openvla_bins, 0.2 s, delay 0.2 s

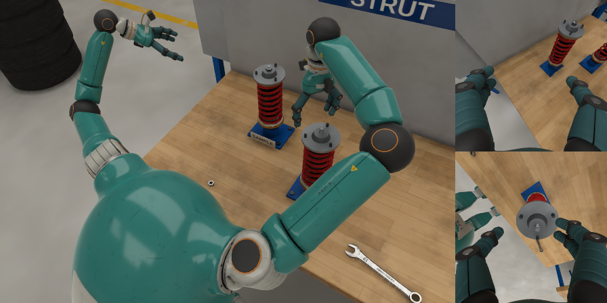R 235 -99 961, 10 69 71, 89 -37 24, 84, tips 0 -55 146, 12 47 147, -12 46 146. L -177 -358 1221, 83 17 54, 26 73 -63, 118, tips 0 68 145, 12 -67 146, -12 -67 147. Base. Camera 1076, -12 -63 -77

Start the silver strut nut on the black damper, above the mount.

93 132 141 130 129 127 108 128 133 124 128 123 125 128 123 126 128 128 128 128 128 128 238 128 128 128 128 128 128 128 128 128 128 128 128
